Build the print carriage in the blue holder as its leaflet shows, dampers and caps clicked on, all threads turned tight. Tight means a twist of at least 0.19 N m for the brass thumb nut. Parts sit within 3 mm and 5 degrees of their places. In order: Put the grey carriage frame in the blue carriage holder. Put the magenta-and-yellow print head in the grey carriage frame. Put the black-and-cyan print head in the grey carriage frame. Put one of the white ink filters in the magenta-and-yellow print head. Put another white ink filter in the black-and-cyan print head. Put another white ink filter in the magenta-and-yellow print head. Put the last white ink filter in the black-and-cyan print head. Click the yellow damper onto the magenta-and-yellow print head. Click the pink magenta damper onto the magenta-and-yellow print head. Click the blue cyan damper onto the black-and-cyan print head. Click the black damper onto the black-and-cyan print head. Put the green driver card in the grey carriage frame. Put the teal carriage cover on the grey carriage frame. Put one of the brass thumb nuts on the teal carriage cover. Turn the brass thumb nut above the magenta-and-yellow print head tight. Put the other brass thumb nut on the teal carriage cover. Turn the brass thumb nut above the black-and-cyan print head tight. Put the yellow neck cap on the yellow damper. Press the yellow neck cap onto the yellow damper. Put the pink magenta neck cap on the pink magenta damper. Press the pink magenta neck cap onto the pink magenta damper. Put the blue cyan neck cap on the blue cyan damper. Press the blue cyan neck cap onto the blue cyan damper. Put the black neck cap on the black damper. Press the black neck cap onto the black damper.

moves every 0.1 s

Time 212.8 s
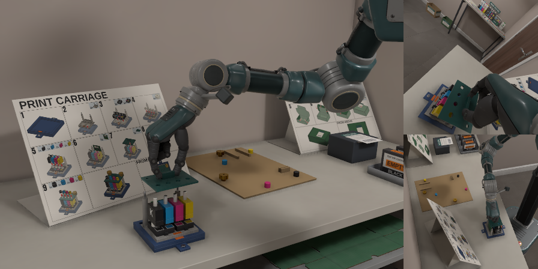C515 R483576458500600500412500452013t515527624i517566625m507544565r491538558l479539552e581534493

R498509494
hold
hold
hold
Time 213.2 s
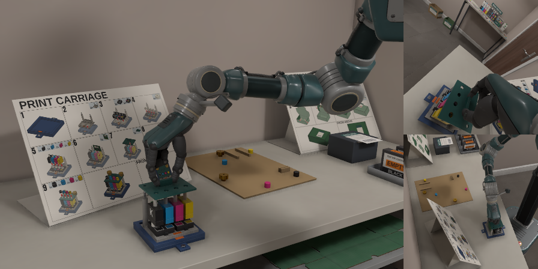C515 R482578456500600500413500451013t515527624i517566625m507544565r491538558l479539552e581535491

R500502500499502500500
R500504501498504500500
R500504500499504500500
hold
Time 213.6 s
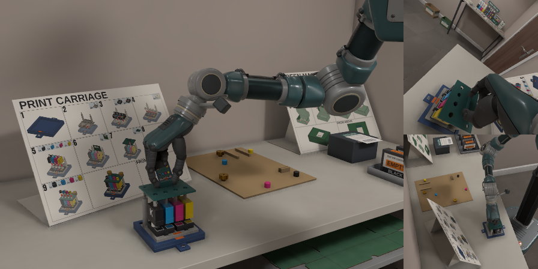C515 R482579457500600498411499455013t515527624i517566625m507544565r491538558l479539552e582535491

hold
hold
R501500499499500500500
R500501500
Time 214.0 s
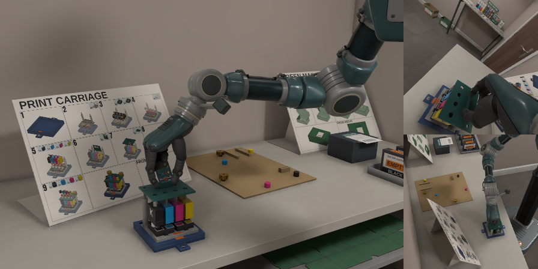C515 R482580457500600497410499455013t515527624i517566625m507544565r491538558l479539552e582535491

R500502500
R500502499
R501502498
R501503498
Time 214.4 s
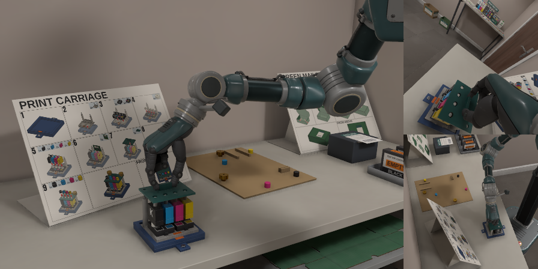C515 R482581457500600497410499455013t515527624i517566625m507544565r491538558l479539552e582536490

R501504498
R500504499
R500502499
hold
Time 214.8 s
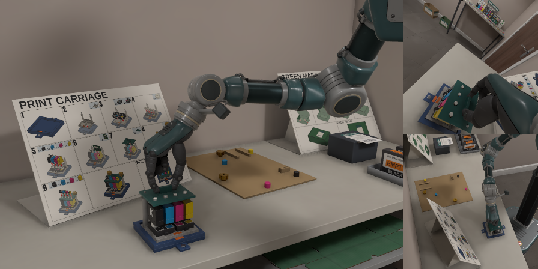C515 R482582457500600497410499455013t515527624i517566625m507544565r491538558l479539552e582536490

hold
R501502499
R501505499
R501506498
R500504498
